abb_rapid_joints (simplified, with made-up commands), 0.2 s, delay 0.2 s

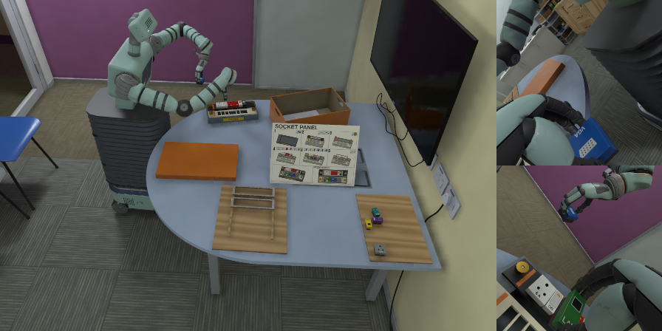R joints 80 20 -27 67 121 -119 -13, 567 8 167, 0 0 -100, -26 96 0, 37, tips 11 15 104, 20 65 105, 5 65 105. L joints 49 84 -34 125 139 -78 -31, 383 215 132, 0 0 -100, 17 99 0, 38, tips 13 -14 104, 21 -64 105, 5 -64 106. Torso joints 162. Base. Camera 868 -1901 1419, -6 73 -68, 100 10 2
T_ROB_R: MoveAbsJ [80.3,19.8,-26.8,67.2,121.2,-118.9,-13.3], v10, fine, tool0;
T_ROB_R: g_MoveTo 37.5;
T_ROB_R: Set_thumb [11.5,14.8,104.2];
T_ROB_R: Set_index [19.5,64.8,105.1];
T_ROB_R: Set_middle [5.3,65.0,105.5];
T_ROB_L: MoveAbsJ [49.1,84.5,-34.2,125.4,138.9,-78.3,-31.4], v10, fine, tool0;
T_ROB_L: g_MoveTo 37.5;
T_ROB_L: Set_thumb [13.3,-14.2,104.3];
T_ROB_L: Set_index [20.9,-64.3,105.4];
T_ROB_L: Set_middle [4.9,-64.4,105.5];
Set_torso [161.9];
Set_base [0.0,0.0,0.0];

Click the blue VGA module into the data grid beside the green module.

T_ROB_R: MoveAbsJ [77.6,18.5,-26.6,65.5,117.3,-116.8,-17.9], v150, fine, tool0;
T_ROB_R: g_MoveTo 22.8;
T_ROB_R: Set_thumb [15.3,51.6,90.3];
T_ROB_R: Set_index [17.9,45.0,100.1];
T_ROB_R: Set_middle [4.9,46.8,99.9];
T_ROB_L: g_MoveTo 22.6;
T_ROB_L: Set_thumb [17.3,-51.4,90.2];
T_ROB_L: Set_index [17.9,-44.4,100.3];
T_ROB_L: Set_middle [4.7,-45.4,99.2];
Set_base [0.0,-0.1,0.0];
